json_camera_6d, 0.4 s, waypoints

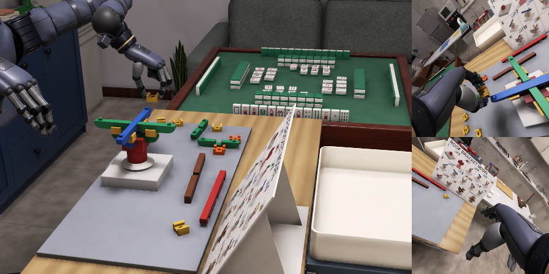R -337 -25 1085, 2 91 41, 96 9 -26, 96, tips 15 -12 123, 21 106 124, 4 106 125, -13 107 122, -28 104 102. L -142 -116 1582, 7 91 41, -99 2 13, 26, tips 15 -27 124, 23 -67 125, 6 -67 125, -10 -43 56, -22 -42 51. Camera 743, -2 -91 -41
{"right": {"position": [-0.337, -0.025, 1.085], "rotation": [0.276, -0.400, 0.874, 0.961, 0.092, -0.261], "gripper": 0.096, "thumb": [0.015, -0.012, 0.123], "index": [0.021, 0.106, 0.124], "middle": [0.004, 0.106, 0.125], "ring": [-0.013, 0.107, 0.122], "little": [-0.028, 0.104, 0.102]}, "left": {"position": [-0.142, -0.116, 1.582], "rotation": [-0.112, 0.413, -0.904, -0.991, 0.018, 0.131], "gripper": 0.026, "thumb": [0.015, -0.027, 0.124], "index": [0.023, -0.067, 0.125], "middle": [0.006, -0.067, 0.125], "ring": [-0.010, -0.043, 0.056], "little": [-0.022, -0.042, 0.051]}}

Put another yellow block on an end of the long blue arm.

{"right": {"position": [-0.336, -0.025, 1.085], "rotation": [0.276, -0.400, 0.874, 0.961, 0.092, -0.261], "gripper": 0.096, "thumb": [0.015, -0.012, 0.123], "index": [0.021, 0.106, 0.124], "middle": [0.004, 0.106, 0.125], "ring": [-0.013, 0.107, 0.122], "little": [-0.028, 0.104, 0.102]}, "left": {"position": [-0.160, -0.103, 1.573], "rotation": [-0.215, 0.408, -0.887, -0.974, -0.024, 0.225], "gripper": 0.011, "thumb": [0.016, -0.038, 0.121], "index": [0.023, -0.062, 0.124], "middle": [0.006, -0.062, 0.123], "ring": [-0.010, -0.043, 0.056], "little": [-0.021, -0.041, 0.052]}}
